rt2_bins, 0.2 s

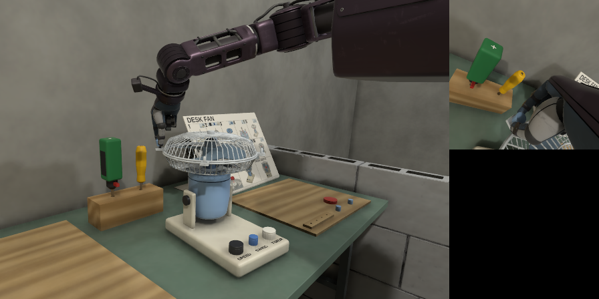R 566 99 233, 0 0 -100, 98 -19 0, 5, tips 13 26 104, 13 50 105, 6 38 52, -9 36 47, -18 35 43. Base. Camera -127 381 363, 81 -55 -20, -56 -83 4

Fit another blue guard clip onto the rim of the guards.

0 128 128 129 128 128 128 226 128 124 128 128 133 128 128 128 128 128 128 128 128 128 128 128 128 128
